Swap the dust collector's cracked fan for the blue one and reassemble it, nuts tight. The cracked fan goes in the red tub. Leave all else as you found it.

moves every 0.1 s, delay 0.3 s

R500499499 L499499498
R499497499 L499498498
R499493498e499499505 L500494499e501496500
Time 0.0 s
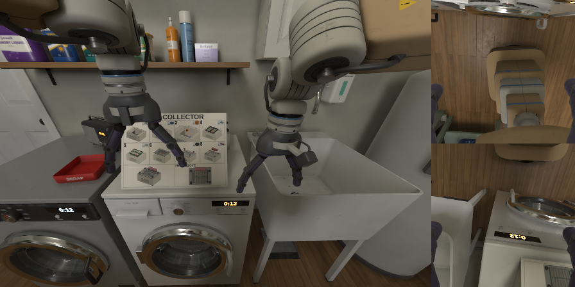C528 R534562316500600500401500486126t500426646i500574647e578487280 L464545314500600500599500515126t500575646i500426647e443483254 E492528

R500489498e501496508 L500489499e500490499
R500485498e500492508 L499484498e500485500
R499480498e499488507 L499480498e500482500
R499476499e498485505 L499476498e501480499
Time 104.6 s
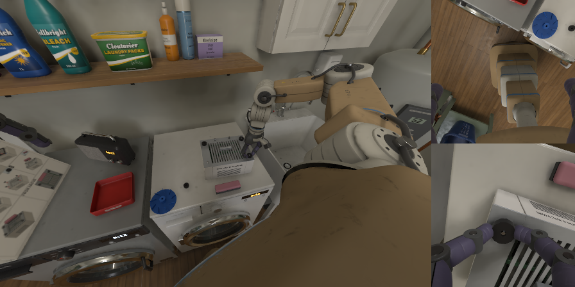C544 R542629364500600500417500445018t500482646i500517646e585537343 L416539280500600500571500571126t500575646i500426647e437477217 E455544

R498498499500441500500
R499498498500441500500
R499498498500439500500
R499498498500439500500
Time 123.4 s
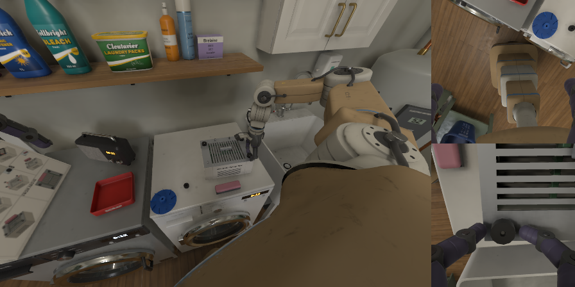C544 R542629364500600500486500599033t500475646i500525646e586539343 L416539280500600500571500571126t500575646i500426647e437477217 E455544

R500499498500496500500i500496501
R500499498500475500500t500505498i500496498
R500499498500453500500t500511496i500488495
R500498498500441500500t500516494i500480491
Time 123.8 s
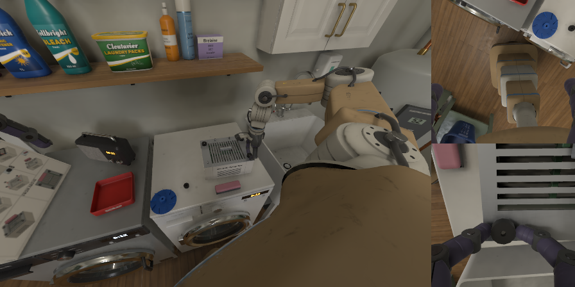C544 R542629364500600501486499599024t500480647i500521647e586539343 L416539280500600500571500571126t500575646i500426647e437477217 E455544

R500498499501440499500t500516494i500479491
R500498499501441500500e497496502 Le499502503
R499497499500440500500
R499498499501441500500t500515494
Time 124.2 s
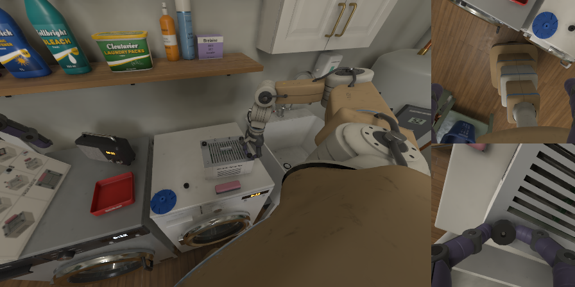C544 R542629364499600500433500575020t500482646i500519646e586539343 L416539280500600500571500571126t500575646i500426647e437477217 E455544

R499498499501440500500
R499497499501440500500
R499498499501440500500
R499498498501440500500
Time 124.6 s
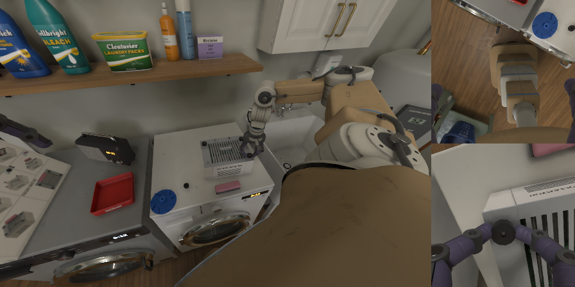C544 R542629364499600500400499495019t500482646i500518646e586538343 L416539280500600500571500571126t500575646i500426647e437477217 E455544

R499498498501441499500
R499498498500440499500e497497502
R499498498500440500500
R499498498500440500500
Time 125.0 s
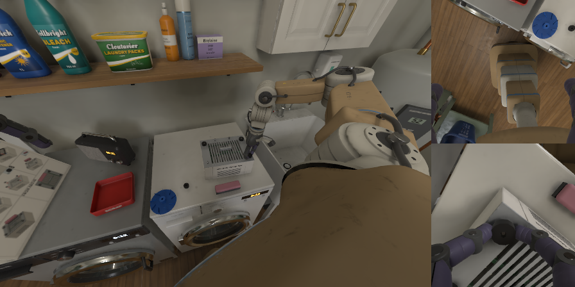C544 R542629364499600500441500419019t500482646i500518646e586539343 L416539280500600500571500571126t500575646i500426647e437477217 E455544

R499498498501439500500
R499498498501440500500
R499498498501440500500e498497501 Le501502502
R500498498500439500500
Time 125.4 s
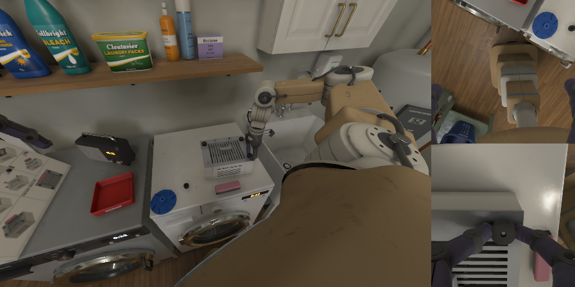C544 R542629364500600500527500404019t500482646i500518646e585538343 L416540280500600500571500571126t500575646i500426647e437477216 E455544

R500498498500440500500
R500498498501441500500
R500497498501440500500
R501497498500439500500
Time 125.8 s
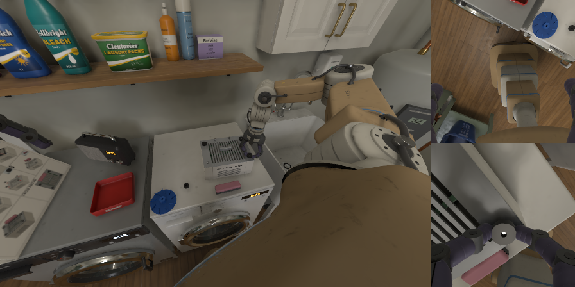C544 R542629364500600500592500461019t500482646i500518646e585537343 L416539280500600500571500571126t500575646i500426647e437476216 E455544

R501497498500444499500
R500496498501466500500e498496501 Le500502503
R500495498500487500500
R500495498500498500500t500513495i500482493
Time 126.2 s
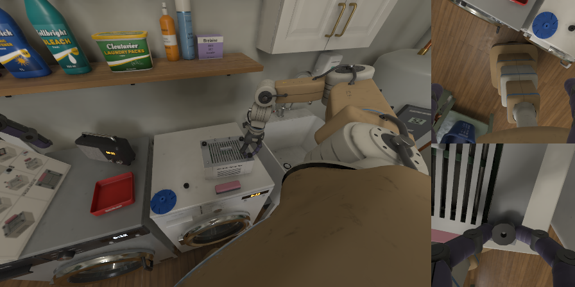C544 R542629364499600500588500548019t500482646i500518646e586538343 L416539280500600500571500571126t500575646i500426647e437476216 E455544

Rt500508497i500489496
Rt500506498i500491497
hold
R500497499
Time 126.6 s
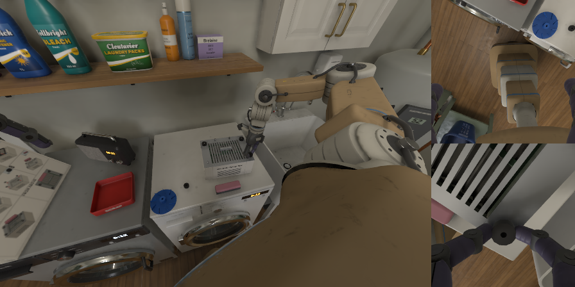C544 R542628364500600500569500572019t500482646i500518646e586537343 L416539280500600500571500571126t500575646i500426647e437476216 E455544

R500489498
R498481497500502500500
R488478492500513500500
R475480485500525500500t500508497i500488496
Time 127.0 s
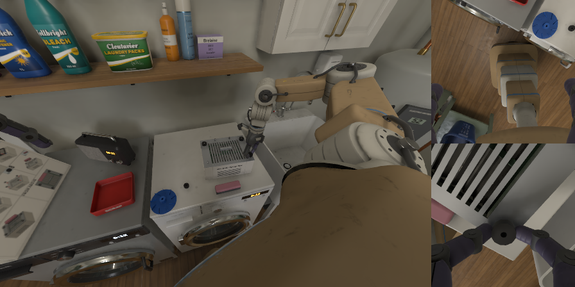C544 R542627364500600500570500572021t500482646i500519646e586536343 L416539280500600500571500571126t500575646i500426647e437476216 E455544

R463485478500536500500t500510497i500486495
R454491473499543500500t500511496i500484494
R451497472499544500500t500513495i500482493
R449501471499546500500t500514495i500479492e449491515
